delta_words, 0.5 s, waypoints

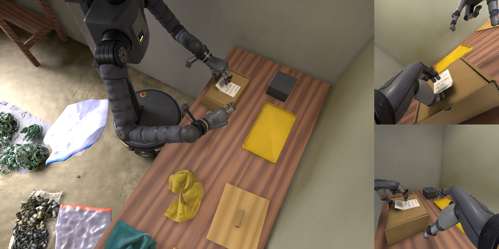R 123 944 559, 26 70 66, 88 -45 14, 96, tips 15 -12 123, 24 106 124, 6 106 125, -10 41 66, -22 39 59. L 156 1002 764, 36 90 -24, -74 43 51, 35, tips 14 -20 124, 23 -70 126, 5 -70 125, -10 -41 60, -22 -40 54. Base. Camera 1915, -2 89 46, 100 3 0

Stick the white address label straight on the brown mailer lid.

R right 0t500500500i500500500m500500500r500500500l501500500 L right 5 down 9 near 3 tipaway 12 ccw 1 tipleft 19 open 8t501506500i501497500m501498500r500501506l500500504 B500500500
